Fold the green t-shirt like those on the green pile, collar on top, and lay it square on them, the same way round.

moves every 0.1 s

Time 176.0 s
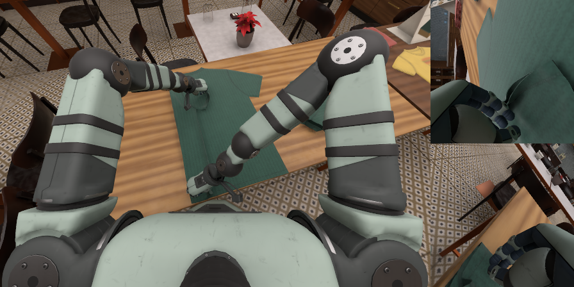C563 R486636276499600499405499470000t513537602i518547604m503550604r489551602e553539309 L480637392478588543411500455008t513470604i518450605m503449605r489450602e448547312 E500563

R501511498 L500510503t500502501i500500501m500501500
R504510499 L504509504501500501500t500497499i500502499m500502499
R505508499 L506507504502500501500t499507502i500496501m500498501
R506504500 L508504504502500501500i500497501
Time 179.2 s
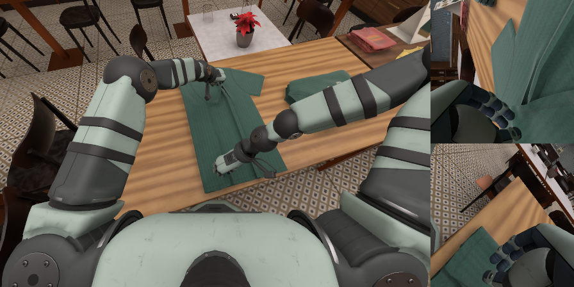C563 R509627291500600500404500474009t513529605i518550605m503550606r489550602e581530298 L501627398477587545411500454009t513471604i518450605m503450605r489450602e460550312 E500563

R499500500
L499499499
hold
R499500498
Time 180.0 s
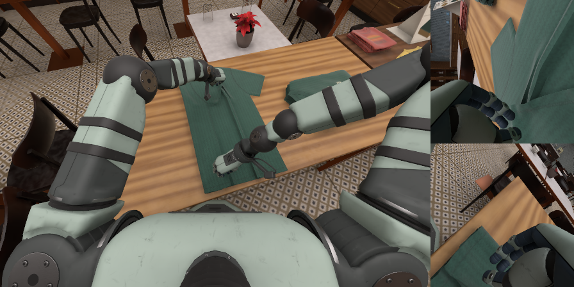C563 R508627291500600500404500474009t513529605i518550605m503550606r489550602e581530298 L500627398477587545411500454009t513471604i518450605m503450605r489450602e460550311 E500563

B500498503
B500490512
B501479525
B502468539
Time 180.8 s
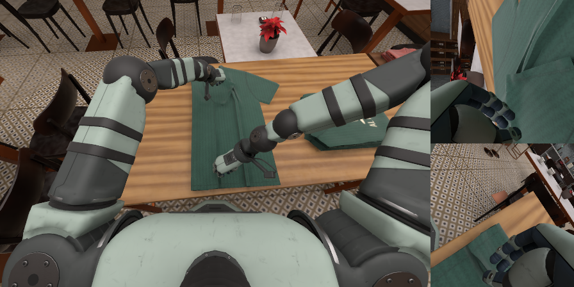C563 R508627291500600500404500474009t513529605i518550605m503550606r489550602e580530296 L500627398477587545411500455009t513471604i518450605m503450605r489450602e459550313 E500563

B506437578
B506437578
B506440575
B505443571
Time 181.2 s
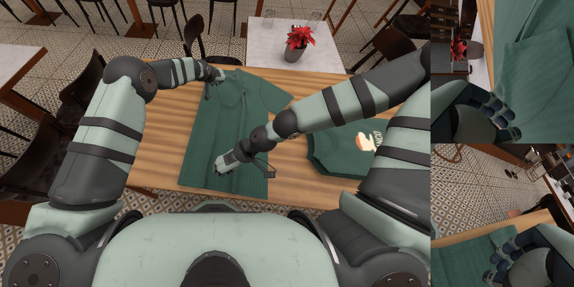C563 R508627291499600500404499474009t513529605i518550605m503550606r489550602e579530296 L500627398477587545411500454009t513471604i518450605m503450605r489450602e458550313 E500563

B504449563
B503456554
B503466543
B502476530
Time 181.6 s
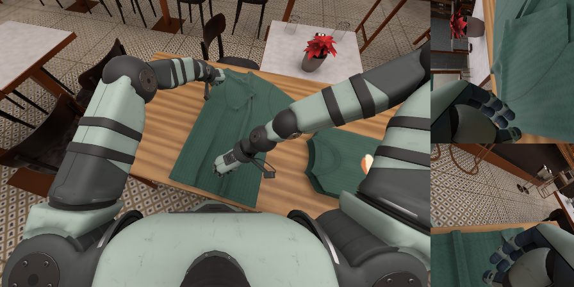C563 R508627291499600500404499474009t513529605i518550605m503550606r489550602e579530297 L500627398477587545411500454009t513471604i518450605m503450605r489450602e458550312 E500563

B501487516
hold
hold
hold
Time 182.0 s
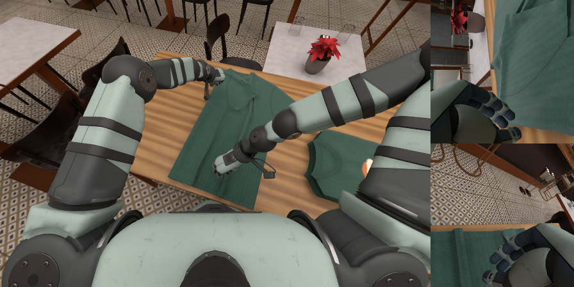C563 R508627291500600500404500474009t513529605i518550605m503550606r489550602e581530298 L500627398477587545411500454009t513471604i518450605m503450605r489450602e460550311 E500563

hold
hold
hold
hold
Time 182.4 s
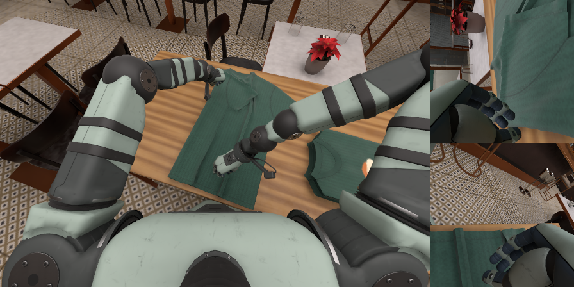C563 R508627291500600500404499474009t513529605i518550605m503550606r489550602e581530298 L500627398477587545411500454009t513471604i518450605m503450605r489450602e460550311 E500563

hold
R505497502500502500500t500499500i500501500m500501500r500501500 L495497491499501499500t500501500i500499500m500499500r500499500
R512496506500505500500 L491494483497502499500i500498500r500498500
R516495508500507500500t500498500i500501500r500501500 L488492478496503498500t500501500m500499500
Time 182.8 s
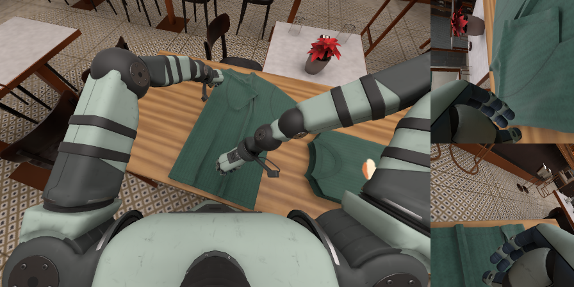C563 R512626292499600500402499478010t513528605i518551605m503551606r489551602e584530295 L498626393479588543410500456010t512472604i518449605m503449605r489448602e457546311 E500563

R517494508500507500500t500499500i500501500 L488492476495504498500t500502500m500499500
R518494509500507499500t500499500i500501500m500501500r500501500 L487493476495504498500i500499500m500499500
R519494511500508499500i500501500 L488493475495504498500i500499500m500498500r500499500
R520494512501509499500t500499500i500502500m500502500r500502500 L489493472494504497500
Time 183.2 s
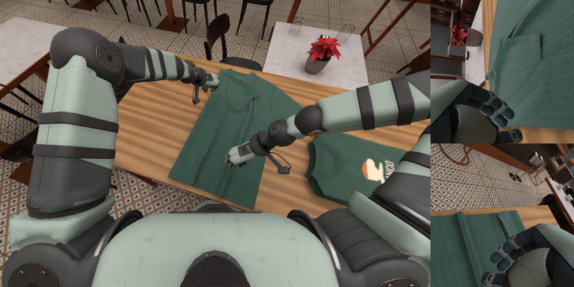C563 R520624297500600500401500489012t513527605i518552605m503552606r489552602e592529289 L493624383484591537408500462014t512474604i518448605m503447605r489447602e450537308 E500563

R521493513501509500500i500501500m500501500 L489493470494504497500t500501500i500499500r500498500
R522493513500509500500t500498500i500501500m500501500 L490493469494505498500i500499500r500499500
R523494515500510499500 L492494468494505498500t500502500i500498500m500499500r500499500
R524495516500511499500t500498500i500502500m500501500r500501500 L493495467493505497500
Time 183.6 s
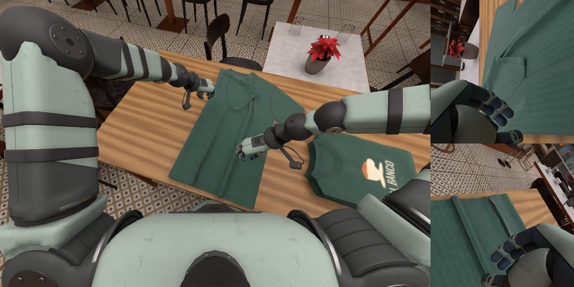C563 R529621303500600500400500503015t513525605i518553605m503553606r489554602e601529281 L489621370489595530405500468016t512475604i518446605m503446605r489446602e443530305 E500563

R524495517500511499500t500499500i500501500 L495497466493506497500m500498500r500499500
R525496518500511500500t500499500i500502500m500502500r500502500 L497498464494507498500m500499500r500499500
R526497519501511499500i500501500 L500499462494508499500t500501500i500499500m500499500r500498500e488491493
R526498519501511499500t500499500i500501500e513508487 L503500461495509500500m500499500
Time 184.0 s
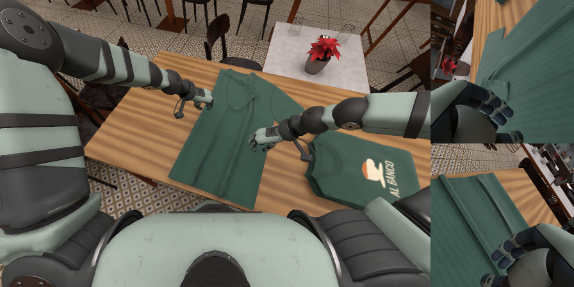C563 R540620311500600500402500519018t512524605i518555605m503555606r489556602e608530273 L489621355495597522402500478018t512476604i518445605m503445605r489444602e437525301 E500563

R525498520500511499500 L505500460495509500500t500502500i500498500
R526499522500510500500t500498500i500501500m500501500r500501500 L507500459495509499500m500499500
R526500522500509500500t500499500 L509500459495510499500m500499500r500499500
R526500523501509500500t500498500i500502500m500502500r500502500 L511501458495510500500m500499500
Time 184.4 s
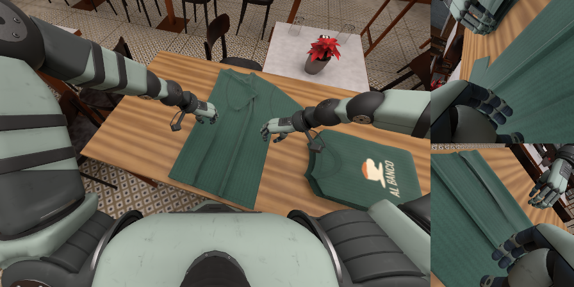C563 R551620321500600500406500533021t512523605i518556605m503556606r489557602e612533269 L492622338498599516400499492021t512478604i518443605m503444605r489443602e436521298 E500563

R526500525501509499500t500499500i500501500m500501500r500501500 L513502458495510500500t501501500i500499500m500498500r500498500
R526501526500509499500t500498500i500502500m500502500r500501500 L514502458495510499500
R525501525500509500500t500499500i500501500m500501500 L514502459495510499500t500502500i500499500
R524501526500509500500t500498500i500501500m500501500r501502500 L514502460495510500500i500499500m500499500
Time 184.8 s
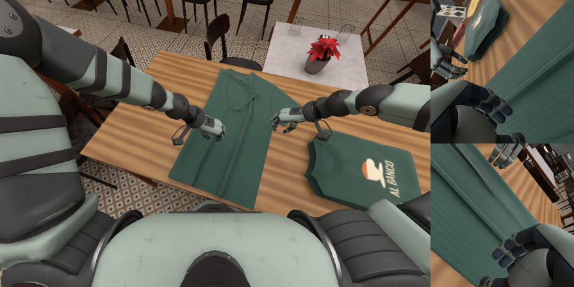C563 R563621332499600500411500546024t512521605i518558605m503558606r489558602e613535269 L498623320500600509400499507024t513479604i518442605m503442605r489442602e439519296 E500563

R524501525500509499500 L515502461496510500500t500502500i500498500m500499500r500499500
R523501525501508499500i500501500m500501500 L515503463497510500500
R522502524501508500500 L514504464497509500500m500499500r500498500
R520502524500509500500t501499500i500502500m500502500r500501500 L515505465498509500500t500501500
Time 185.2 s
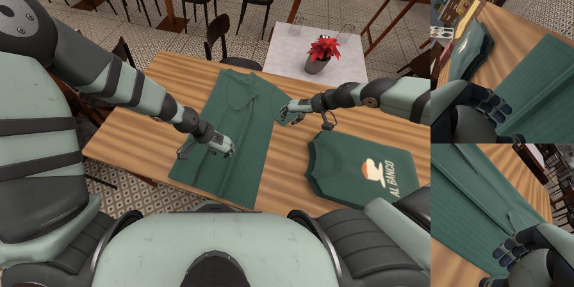C563 R573622343500600500417500556026t512520605i518559605m503559606r490559603e612537272 L505624305500600505402499520027t512481604i518441605m503441606r489440602e444518296 E500563

R519502523500509500500i500501500m500501500 L516506466498509500500t500502500i500499500m500498500
R518503522501508500500t500498500i500502500m500502500r500502500 L517508468499510500500
R518505520501508499500t500499500i500501500m500501500r500501500 L517509469499509500500i500498500r500499500
R516507519501508499500t500498500i500501500m500501500r500501500 L518509470499509500500
